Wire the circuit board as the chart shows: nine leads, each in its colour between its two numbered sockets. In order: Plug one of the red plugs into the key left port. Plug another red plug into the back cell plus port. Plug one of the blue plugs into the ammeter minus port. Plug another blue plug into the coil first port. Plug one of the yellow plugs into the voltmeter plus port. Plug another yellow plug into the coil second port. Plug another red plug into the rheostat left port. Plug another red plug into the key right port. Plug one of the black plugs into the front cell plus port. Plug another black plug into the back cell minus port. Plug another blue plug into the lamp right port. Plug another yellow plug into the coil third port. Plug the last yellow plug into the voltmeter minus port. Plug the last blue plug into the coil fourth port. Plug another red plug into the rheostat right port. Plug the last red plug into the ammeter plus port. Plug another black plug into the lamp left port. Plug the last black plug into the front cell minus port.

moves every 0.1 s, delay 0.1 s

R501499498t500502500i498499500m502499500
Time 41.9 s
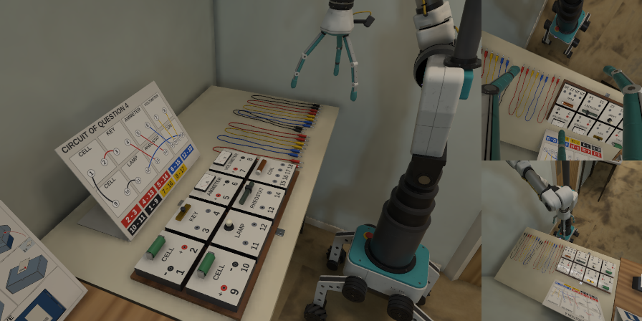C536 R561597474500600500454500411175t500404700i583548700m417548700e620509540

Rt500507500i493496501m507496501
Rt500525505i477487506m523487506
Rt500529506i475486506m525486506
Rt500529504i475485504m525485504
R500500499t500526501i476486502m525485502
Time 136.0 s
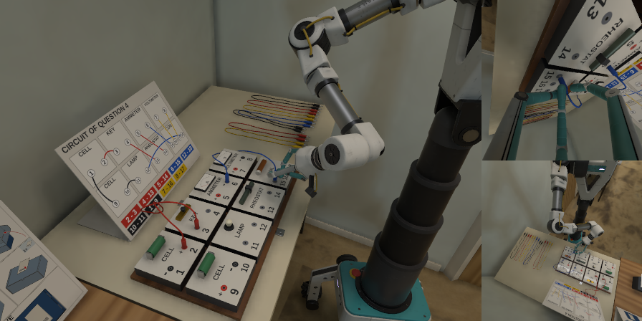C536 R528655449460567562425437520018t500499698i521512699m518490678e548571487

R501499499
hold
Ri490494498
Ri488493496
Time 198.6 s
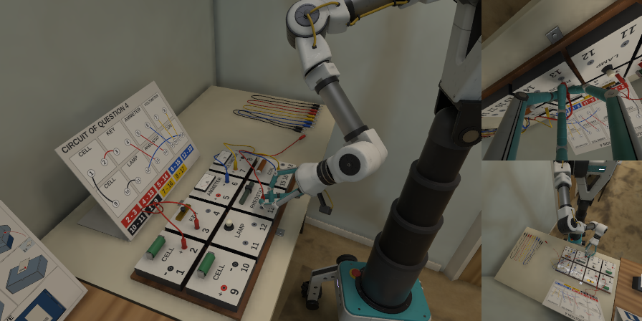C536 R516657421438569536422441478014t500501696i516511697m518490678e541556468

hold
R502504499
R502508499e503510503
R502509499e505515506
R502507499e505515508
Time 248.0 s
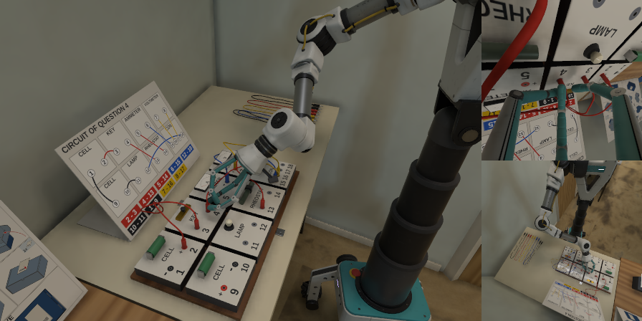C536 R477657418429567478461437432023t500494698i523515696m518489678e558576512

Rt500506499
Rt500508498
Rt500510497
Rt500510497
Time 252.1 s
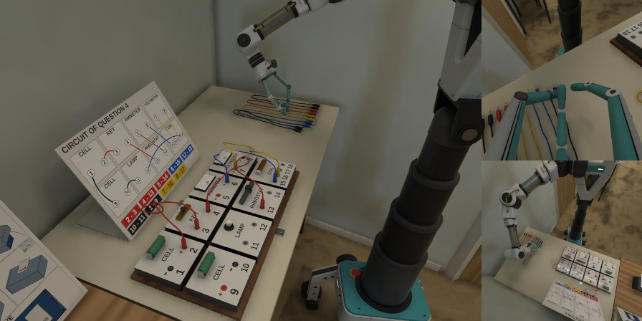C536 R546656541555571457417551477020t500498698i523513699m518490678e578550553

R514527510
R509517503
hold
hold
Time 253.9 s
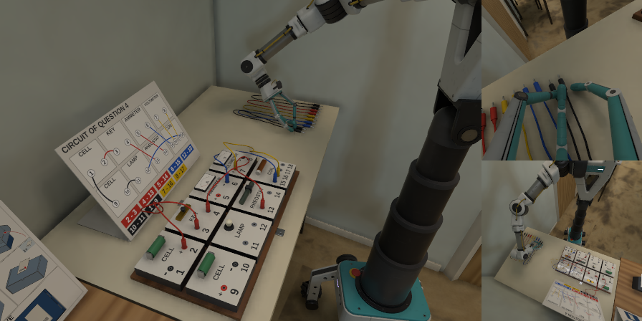C536 R553674540557570457418553479020t500498698i523513699m518490678e576559547

R501500495
R504499494
R504499492
R503498490
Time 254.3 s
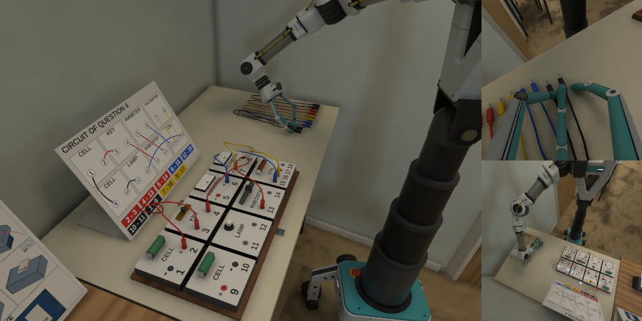C536 R553674539557570457418553478020t500498698i523513699m518490678e576559548

R500498487
R497498485
R495498484
R494498483
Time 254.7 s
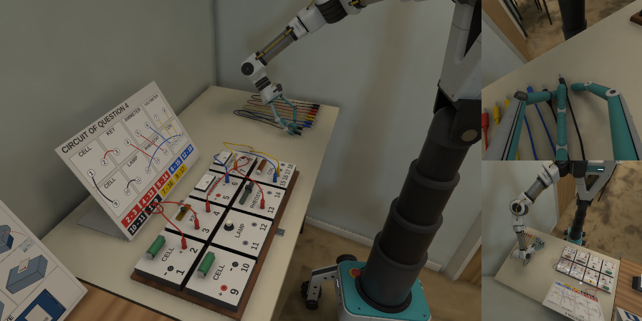C536 R552674535557570457418553478020t500498698i523513699m518490678e576559548

R494498484
R494498486
R495495491
R496489498
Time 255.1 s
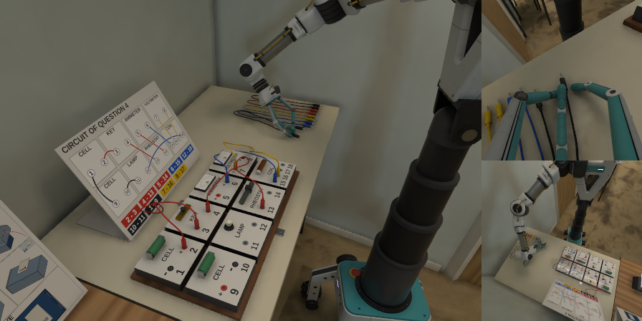C536 R550674531557570457418553479020t500498698i523513699m518490678e575559547

R501485510500499500500
R506483524500497500500e500493503
R512486535500494500500
R516491542500491500500
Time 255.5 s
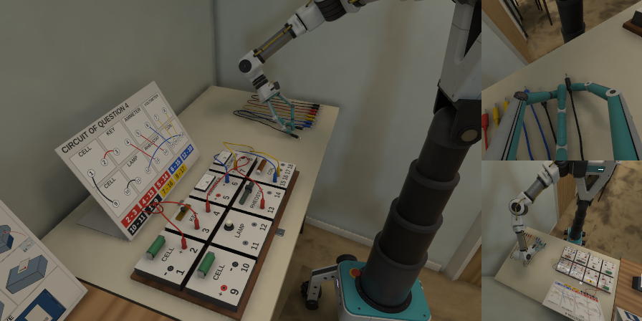C536 R551670537558570459419553476020t500498698i523513699m518490678e576556549

R518495541500489500500
R518497538500490500500
R515498531500492500500
R513499524501494500500
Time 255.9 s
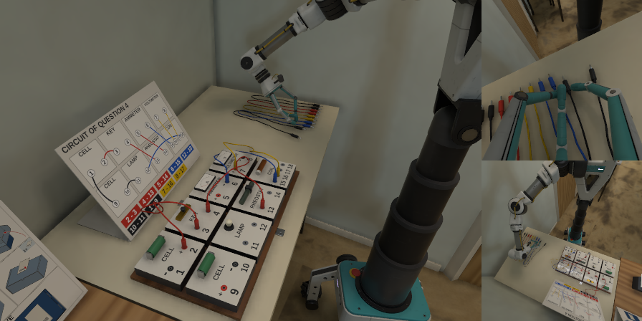C536 R556669550562570465422553468020t500498698i523513699m518490678e577557549

R509499516501496500500
hold
hold
hold
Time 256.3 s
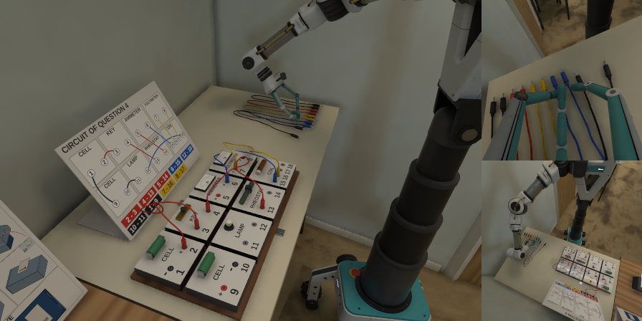C536 R558669555563570467423553465020t500498698i523513699m518490678e578558549

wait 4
R501497498
hold
hold
R502497498
hold
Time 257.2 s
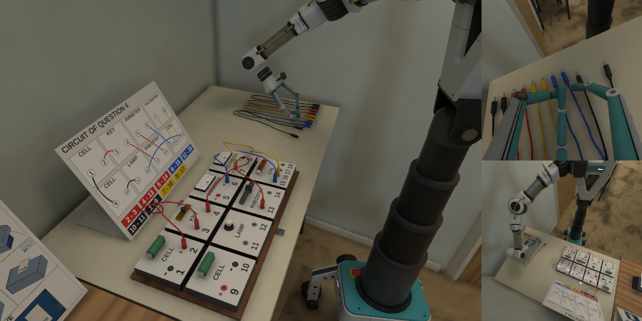C536 R558669554563570467423553465020t500498698i523513699m518490678e578557550

hold
R502498497
R508501493
R514505489500499500500
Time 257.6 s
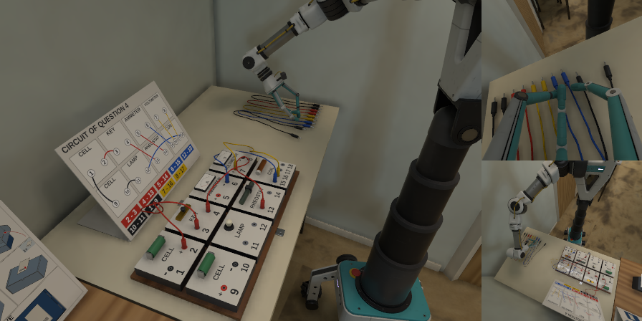C536 R558669554563570467423553465020t500498698i523513699m518490678e578557550

R520509486e507499506
R522511485501499500500
R519511488
R514509491
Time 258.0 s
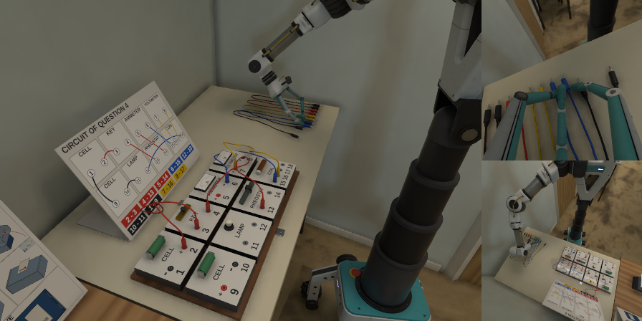C536 R564672550564570468423554465020t500498698i523513699m518490678e581556553

R509506495500500500500
hold
hold
hold
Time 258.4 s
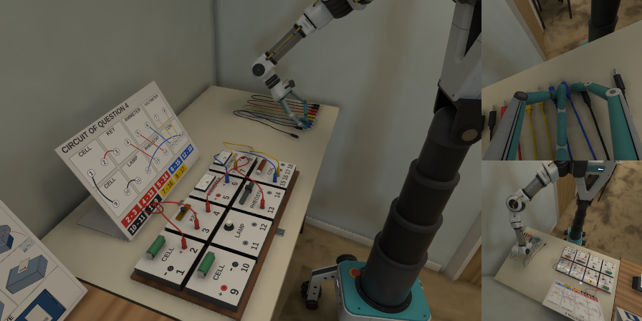C536 R566674549564570468423554465020t500498698i523513699m518490678e582556553

Ri494497500
Ri485491495
Rt500501499i485492495
Ri485492494
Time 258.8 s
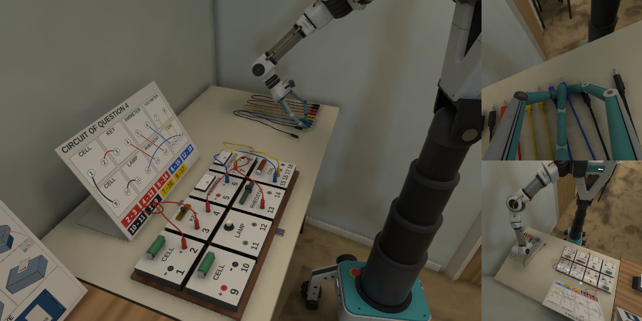C536 R566674549564570468423554465016t500497698i516509698m518490678e582556553

Rt500504498i485493494
Rt500506498i485493494
Rt500509498
Rt500511497
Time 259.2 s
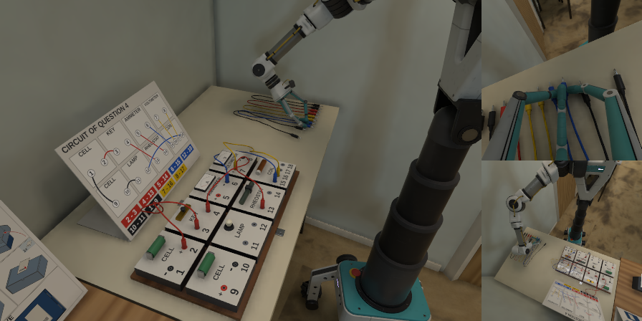C536 R566674549564570468423554465015t500497698i515509697m518490678e582556553

Rt500512496
hold
hold
R500491498
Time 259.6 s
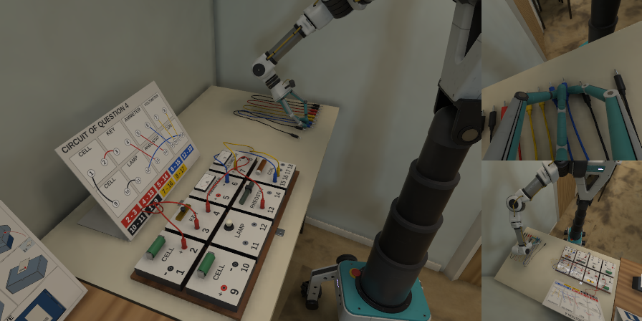C536 R566674549564570468423554465014t500498698i515510697m518490678e582556553

R500482497
R498470492501500500500
R495463483502500499500
R489464468504500498500
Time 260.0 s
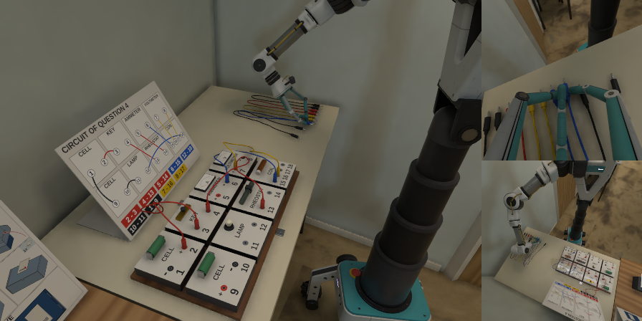C536 R566667547564571469423554465014t500500698i515512697m518490678e585551557

R485473456505501497500
R485494458505501497500e481501488
R489514468504501497500e476514480
R495528483503501497500e478522477
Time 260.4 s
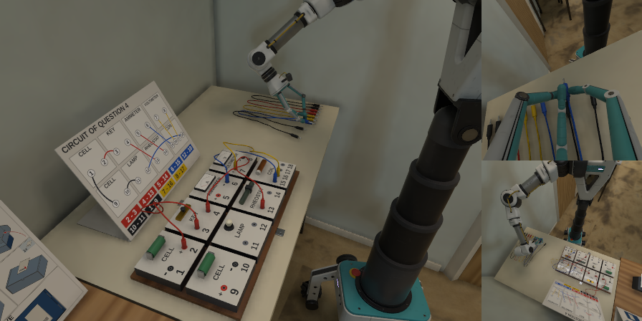C536 R561663536566570472425558469014t500500698i515512697m518490678e581549555

R499531492e483525479
R502527498
R502520499
hold
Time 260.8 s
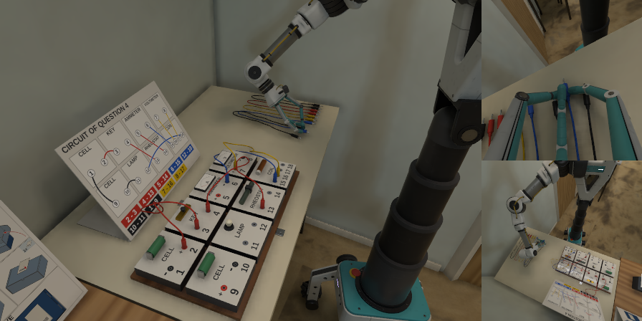C536 R561672534567569473426560470014t500500698i515512697m518490678e577556550

R501505499
hold
hold
hold
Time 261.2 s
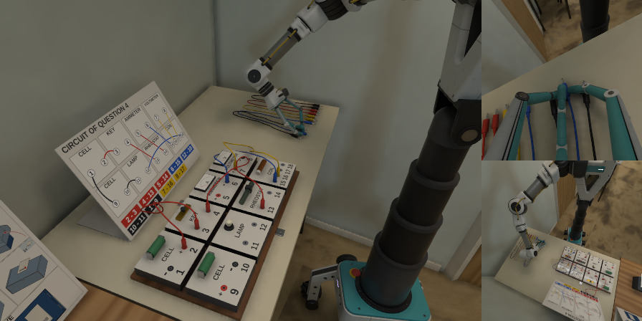C536 R560674534567569473426560470014t500500698i516510697m518490678e576557549

Rt500498500i507504500
Rt500496500i509506500
Rt500495500
Rt500497500i509507500
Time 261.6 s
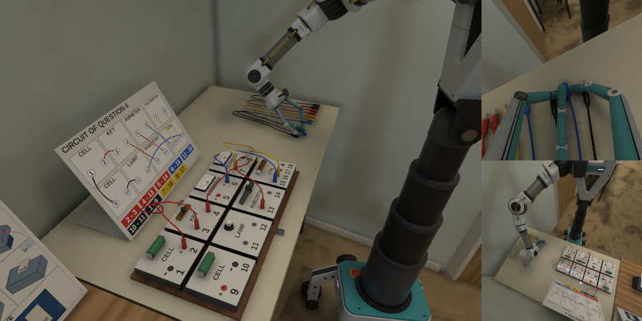C536 R560674534567569473426560470022t500496698i524514697m518490678e576557549

Rt500501500i505505500
Rt500503500i501503500
Ri493498501
Ri491497501
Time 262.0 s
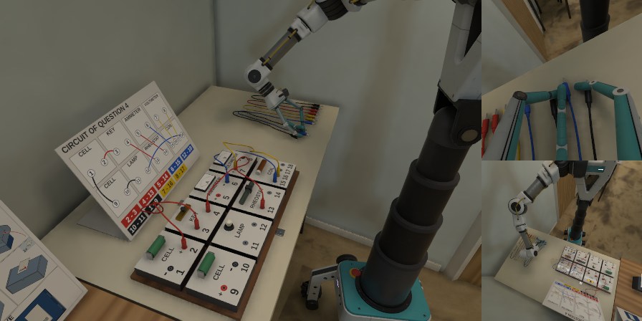C536 R560674534567569473426560470024t500498698i527517697m518490678e576557549

Ri491497501
Ri490497500
Ri490498499
hold
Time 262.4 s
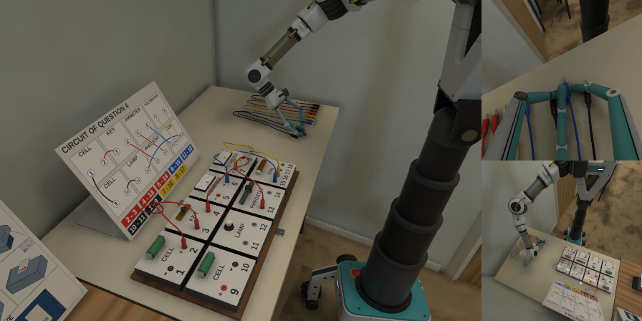C536 R560674534567569473426560470017t500498698i519511698m518490678e576557549

Ri496502498
Ri500505498
Rt500501500i503507497
Ri505508498
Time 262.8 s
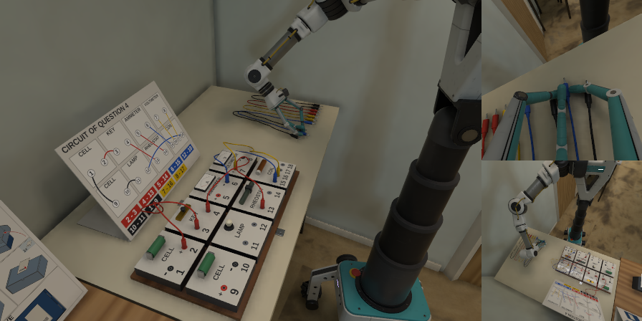C536 R561674534567569473426560470017t500498698i519513695m518490678e577557549

Ri508508500
Ri508505503
R500492500i502498503
R499483502i496493503
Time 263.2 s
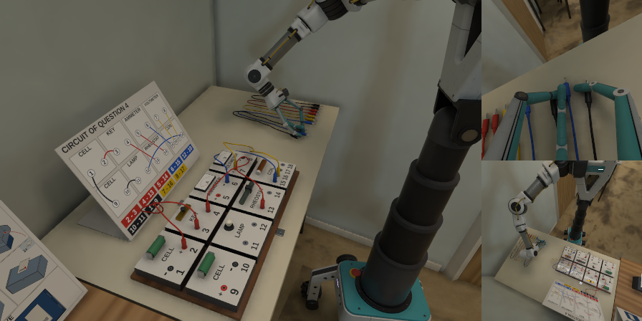C536 R560674534567569473426560470023t500499698i527518697m518490678e577557549

R495473511499502501500i496493503
R490466523496504503500i496497501
R485469534494506504500i499501501
R483477541494507504500
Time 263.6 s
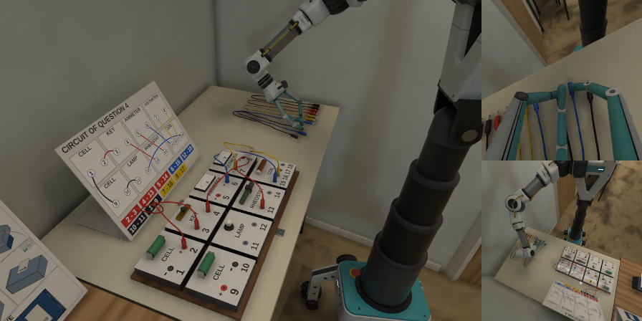C536 R557665540564570469423557471018t500499698i522512699m518490678e579552553

R487492534496505503500i501501500
R495506522i501500500e488514485
R501511509499501501500
hold
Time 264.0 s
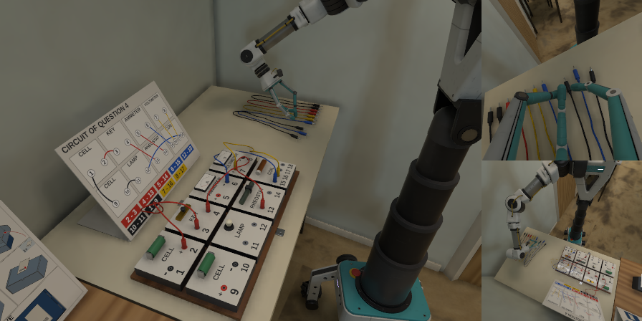C536 R554665549561570463421554472019t500499698i523513699m518490678e577554551

hold
hold
hold
R503505495501501500500
R506511492501502500500
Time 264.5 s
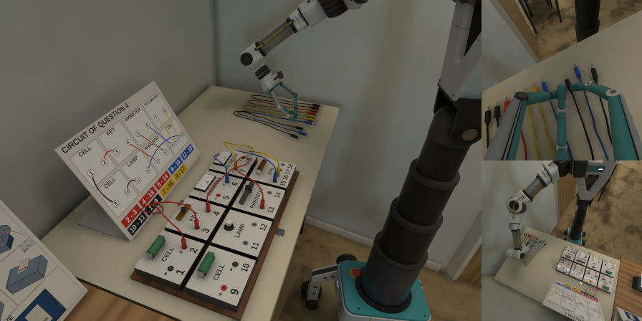C536 R554666549561570463420554472019t500499698i523513699m518490678e577555550

R509517489501503500500
R510519489
R510516490500502500500
R508512493
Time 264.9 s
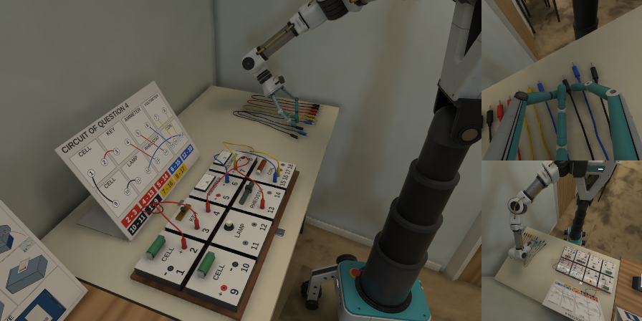C536 R556672546560570462420554475019t500499698i523513699m518490678e578558549

R506507495
hold
R502500498
Rt500499500
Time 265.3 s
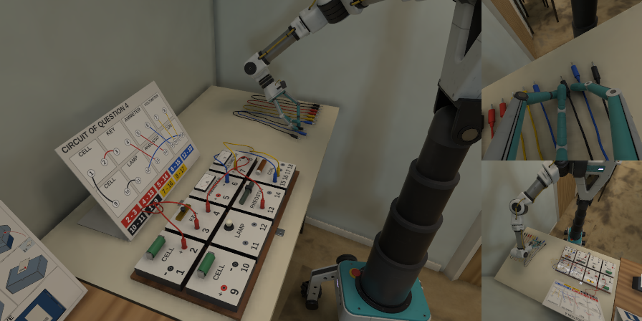C536 R558674545560570461420554475020t500498698i523513699m518490678e578559549

hold
Rt500500499
Rt500501500i488493498
Ri484492495
Rt500502501
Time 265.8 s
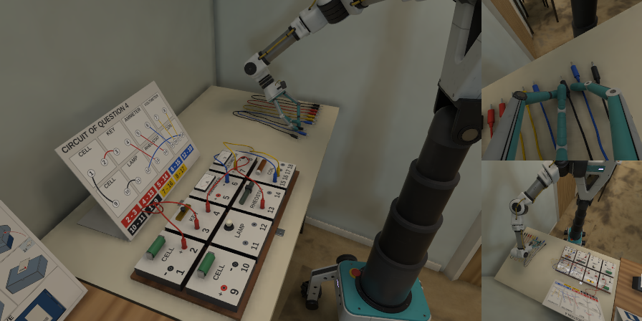C536 R558674545559570461420554475016t500498697i519509699m518490678e578559549

R502499499t500503500i490496496
Rt500506500
Rt500507498
Rt500509496
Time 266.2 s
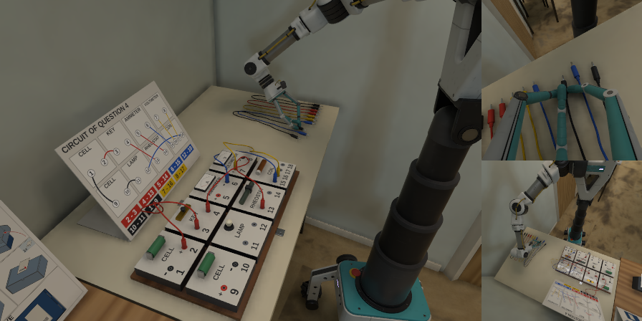C536 R558674545559570461420554475015t500497699i516509697m518490678e578559549

Rt500509495
Rt500509495
Rt500509495
hold
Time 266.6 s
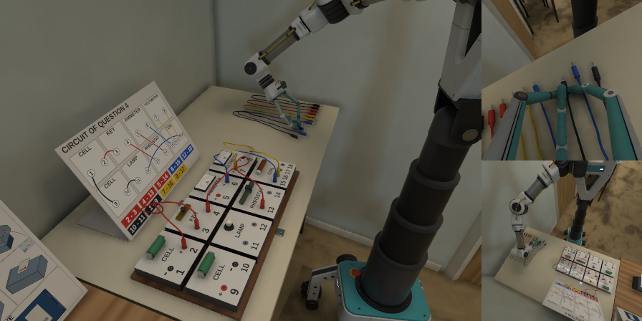C536 R558674545560570461420554475015t500499697i517510697m518490678e578559549

Rt500507497
Rt500505498
Rt500504500
R501498499
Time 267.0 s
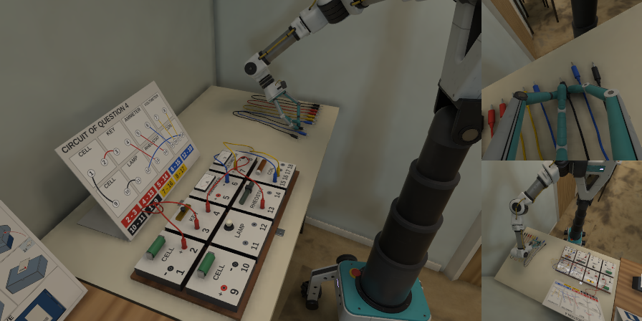C536 R558674545560570461420554475014t500500696i517510697m518490678e578559549

R501490499
R502479498t500498501
R501462496t500497501e509472519
R499449492t500496501e514464523
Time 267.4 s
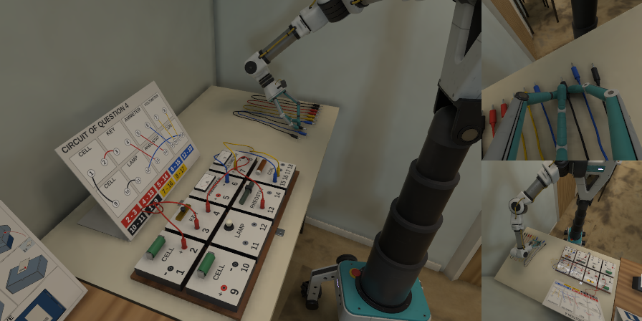C536 R558671545559570461420554475015t500497698i516510697m518490678e580555552

R496440483500500501500t500501499
R493436474500499502500t500505497
R490438463500498505500t500510495
R487443454500497508500
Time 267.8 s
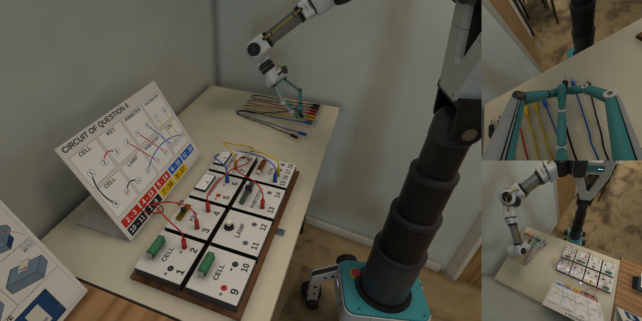C536 R556653540558572462419553475016t500495698i514510697m518490678e587542561

R485452445501496510500e512473511
R482460439501495512500
R481469434500495513500
R480477432500494514500
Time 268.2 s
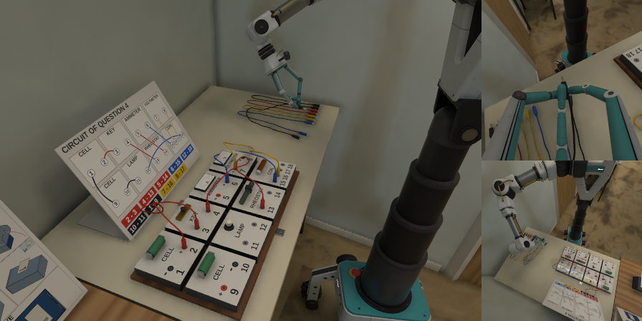C536 R550639523552578466415544472015t500499696i515511697m518490678e591534564

R480483431500494515500
R480487430500494516500e487494494
R480491429500494517500
R480494428500494518500
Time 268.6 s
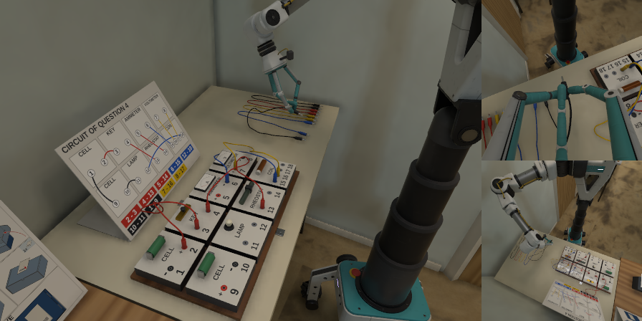C536 R542634502540586469411529466015t500499696i515511697m518490678e586532562

R480496428500493519500
R480497428500493519500
R480497428500493520500e474504482
R480497428500493520500e471503479
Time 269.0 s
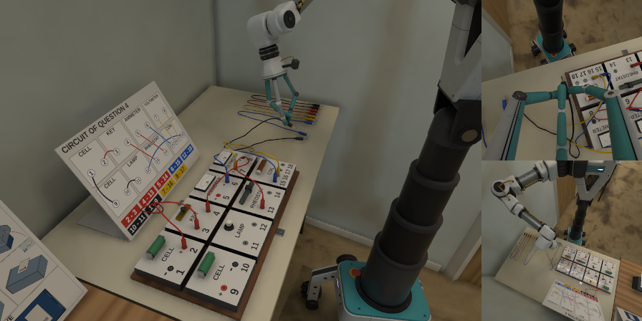C536 R534634480525593473410512459015t500499696i515511697m518490678e578534557

R481498429500493520500
R481498429500492520500
R481498429501492520500
R481498429500492521500
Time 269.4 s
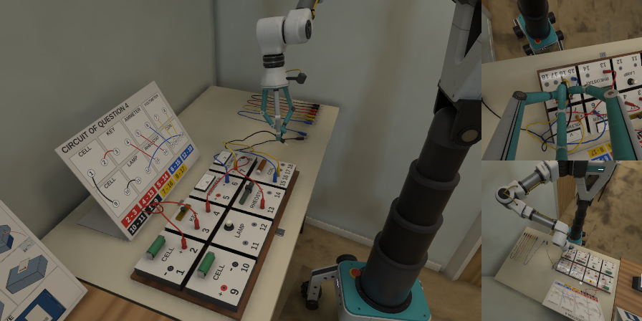C536 R526634458506597475413493451015t500499696i515511697m518490678e567536548

R481499429500493521500
R481499429500493521500e470519460
R481499429500493521500e470519456
R481499429501493520500e471519453
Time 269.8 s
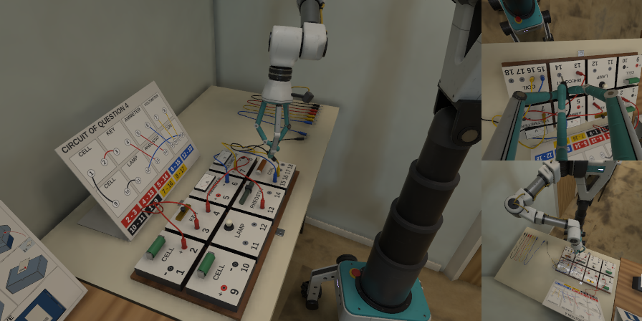C536 R518634436487596476421476444015t500499696i515511697m518490678e556542534

R481500429501492520500e474523450
R481500430501493520500e476522447
R480500430500493520500e479521446
R480500430500493519500
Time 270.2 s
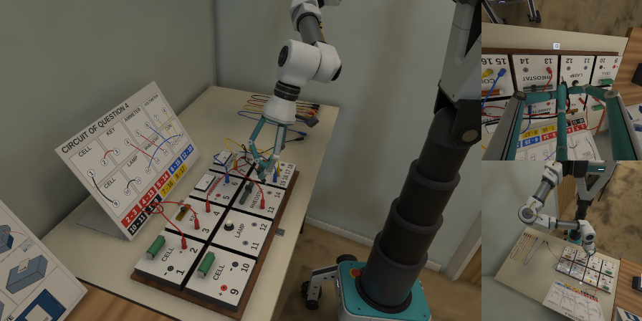C536 R510634414469592476432461438015t500499696i515511697m518490678e547548516

R480500430500493518500
R480500430500493518500
R480501430500494517500e491517439
R480502430500494516500e494515439
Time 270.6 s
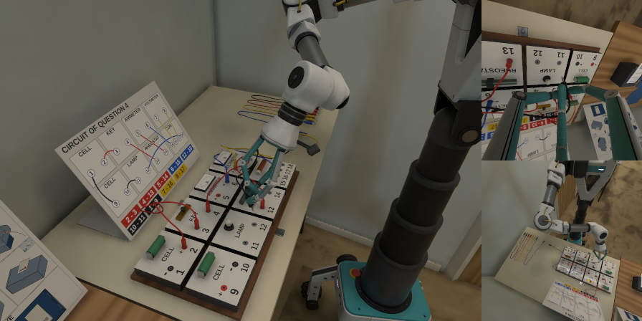C536 R502634392454585474446449433015t500499696i515511697m518490678e542555497

R479505430501494515500e497514437
R480511433501494515500e502517438
R483521441501495513500e507521444
R487532452500496512500e512526452
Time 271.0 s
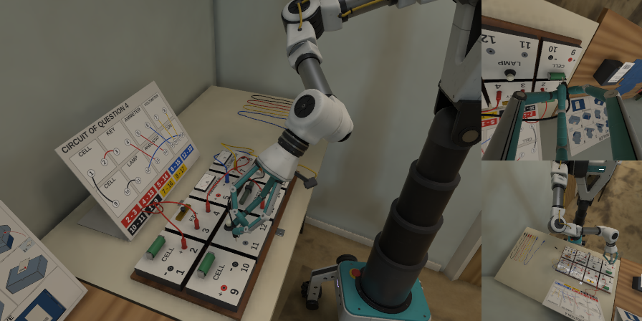C536 R494636370442577472459443429015t500499696i515511697m518490678e542559477

R491540468500497508500
R495542481
R498537492499499503500
R500529497
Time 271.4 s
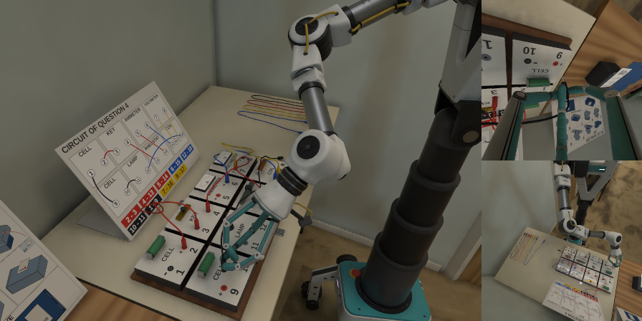C536 R490647360437572470466440427015t500499696i515511697m518490678e546568467

R501518499
hold
hold
hold
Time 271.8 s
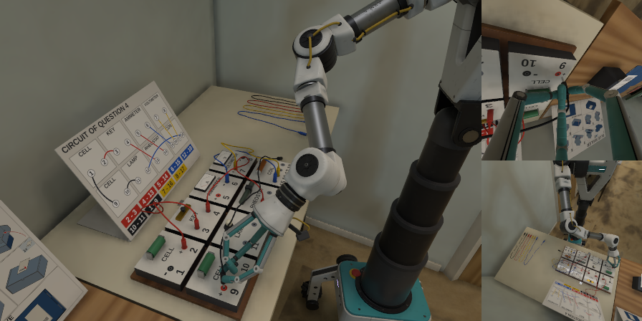C536 R490654359436570469467439428015t500499696i515511697m518490678e548571466

hold
hold
hold
R501499500
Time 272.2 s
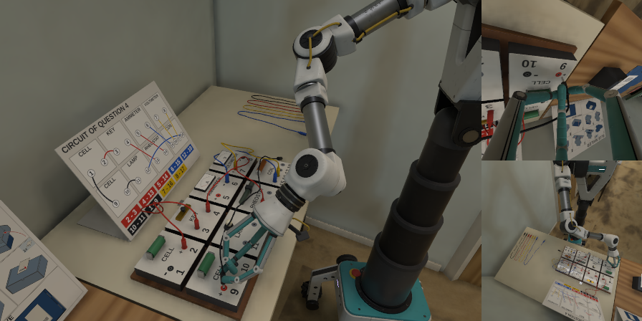C536 R490654359436570469467439428015t500499696i515511697m518490678e548571466

R501500500
hold
hold
hold
